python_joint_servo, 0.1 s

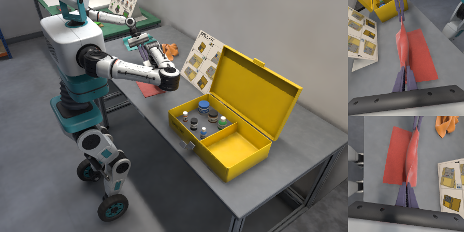R joints 81 49 -89 124 72 -70 -3, 421 -108 100, 23 27 -94, 96 -19 18, 3. L joints 72 53 -85 93 113 -57 -78, 486 140 77, 2 -63 -77, -96 20 -19, 7. Torso joints 365. Base. Camera -256 -1285 994, 42 63 -65, 83 -56 -1
right.servo_j([1.406, 0.854, -1.554, 2.165, 1.256, -1.220, -0.058])
right.gripper.move(0.003)
left.servo_j([1.253, 0.933, -1.482, 1.624, 1.964, -1.001, -1.357])
left.gripper.move(0.007)
torso.move(0.365)
base.move(0.000, 0.000, 0.000)

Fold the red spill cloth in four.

right.servo_j([1.362, 0.857, -1.593, 2.269, 1.095, -1.226, 0.059])
right.gripper.move(0.000)
left.servo_j([1.205, 0.993, -1.483, 1.710, 1.926, -0.913, -1.378])
left.gripper.move(0.006)
